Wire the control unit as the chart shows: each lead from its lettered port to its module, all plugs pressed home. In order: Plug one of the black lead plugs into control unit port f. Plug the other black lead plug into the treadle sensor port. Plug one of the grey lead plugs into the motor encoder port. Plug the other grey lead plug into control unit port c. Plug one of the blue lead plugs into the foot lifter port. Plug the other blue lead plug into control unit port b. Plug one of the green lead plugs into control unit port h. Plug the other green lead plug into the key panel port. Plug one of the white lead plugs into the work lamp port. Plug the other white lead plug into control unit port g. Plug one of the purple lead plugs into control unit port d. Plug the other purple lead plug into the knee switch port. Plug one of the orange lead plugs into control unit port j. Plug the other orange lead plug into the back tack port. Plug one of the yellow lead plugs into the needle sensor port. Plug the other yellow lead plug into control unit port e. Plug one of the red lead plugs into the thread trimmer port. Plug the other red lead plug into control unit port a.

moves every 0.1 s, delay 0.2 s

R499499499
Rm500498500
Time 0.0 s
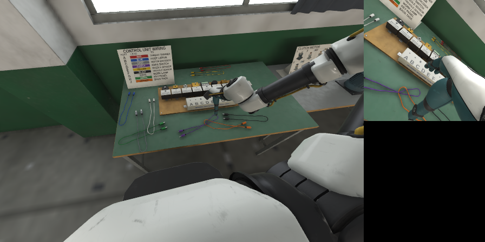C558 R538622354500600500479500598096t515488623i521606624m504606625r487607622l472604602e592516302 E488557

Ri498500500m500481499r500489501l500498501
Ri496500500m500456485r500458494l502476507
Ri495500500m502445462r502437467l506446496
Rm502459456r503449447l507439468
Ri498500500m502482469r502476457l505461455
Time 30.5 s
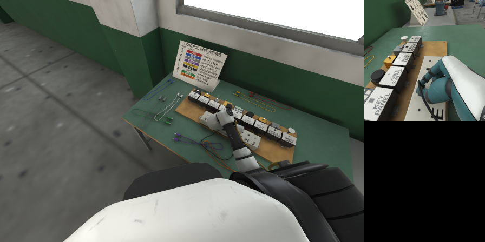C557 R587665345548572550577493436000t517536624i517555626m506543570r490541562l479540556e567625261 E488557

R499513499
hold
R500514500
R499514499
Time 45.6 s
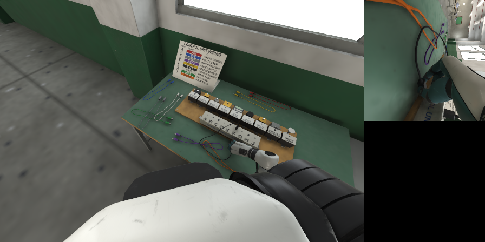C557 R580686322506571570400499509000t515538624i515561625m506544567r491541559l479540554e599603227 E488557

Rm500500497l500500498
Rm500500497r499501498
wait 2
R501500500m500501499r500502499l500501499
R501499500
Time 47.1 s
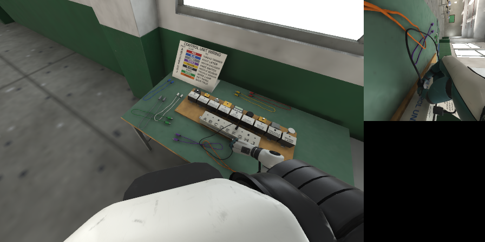C557 R576674322498570571402484513002t515536624i516560625m506545562r490543556l478542551e604595225 E488557

R490480503505506519500t502513496i502487496
R494481504506506518500t502511496i502489496
R496481505506507518500t501510497i501490497
R499480506507508518500t502511496i501489496
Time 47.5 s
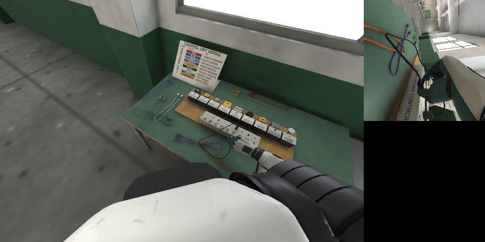C557 R573667322487564576410461518001t515537624i516560626m506545562r490543556l478542551e602596222 E488557

R502479507508508517500t502510497i501490497
R505478508509508516500t502511497i502489497
R509476509509508516500t502513496i502487496
R513474511508508516500t502516495i502485495
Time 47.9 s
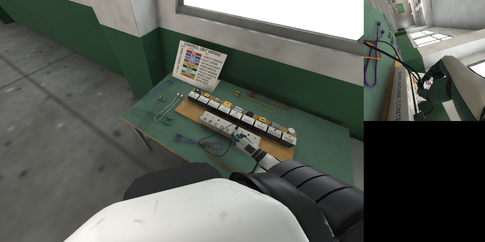C557 R573659325481552583424438521001t515536624i516560625m506545562r490543556l478542551e600599220 E488557

R517472513508509516500t503518493i503483493
R521470517508509516500t503520492i504481492
R525468520508509516500t503521491i504479491
R529466526508509516500
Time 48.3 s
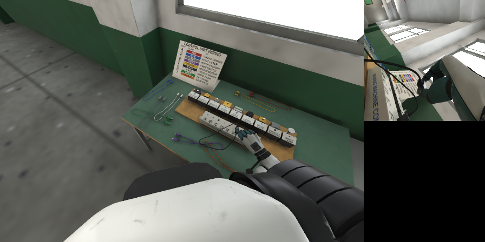C557 R580647330481536592446419521001t515537624i517560625m506545562r490543556l478542551e601598222 E488557

R530466530507509516500
R530469534506509517500t504521492i502480492
R529474534506509516500
R525481531505508514500
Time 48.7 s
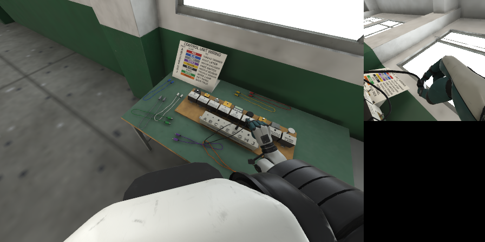C557 R591635340485524596465408518000t514537624i517560625m506545562r490543556l478542551e605596230 E488557

R520486525504507512500
R514491519502505510500
R509494513502503507500t506521492
R504497508501502504500t506515495i499486495
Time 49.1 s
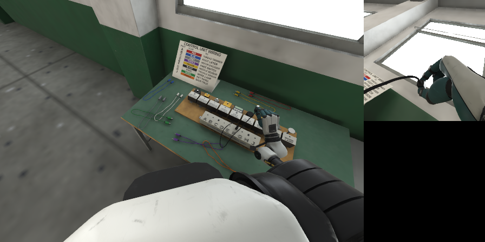C557 R602628351491515598485402514000t514537624i519560625m506545562r490543556l478542551e603600237 E488557

R501498503t506509497i498491497
hold
Rt503510497i501491497
hold
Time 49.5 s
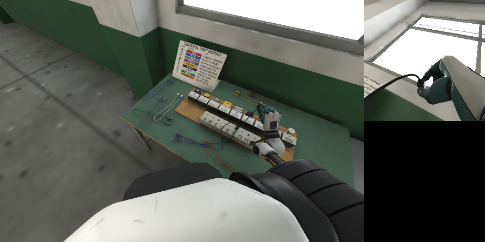C557 R604627354492513599491401513001t517536624i516560625m506545562r490543556l478542551e603601238 E488557

hold
B499499500
B495495500
B489490500
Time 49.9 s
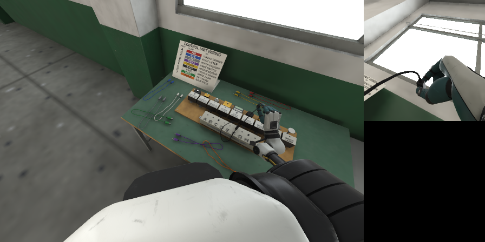C557 R604627354492514599491401513002t517536624i516560625m506545562r490543556l478542551e603601238 E488557

Rt500511497 B483485500
B478481500
B474477500
B471474500
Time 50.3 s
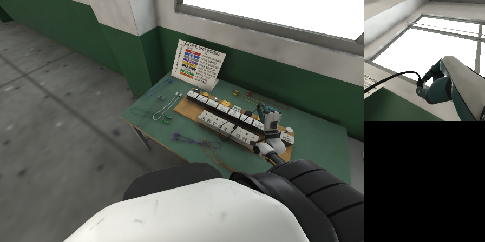C558 R604627354492514599491401513002t517536625i516560625m506545562r490543556l478542551e603601237 E488557

B469472500
B468472500
B468472499
B470473499
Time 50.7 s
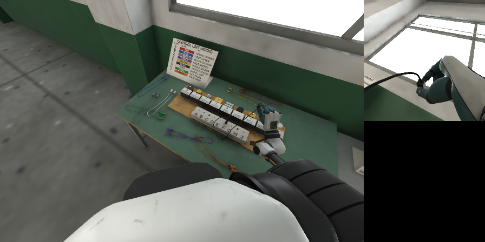C557 R604627354492514599491401513002t516536625i516560625m506545562r490543556l478542551e604601237 E488557

B472475500
B475478500
B479481500
Rt500511496 B485486500
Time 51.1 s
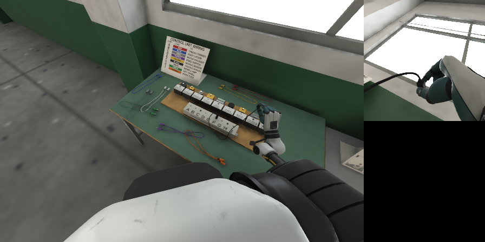C557 R603627354492513599491401513002t516536625i516560625m506545562r490543556l478542551e602601238 E488557

B490491500
hold
hold
hold
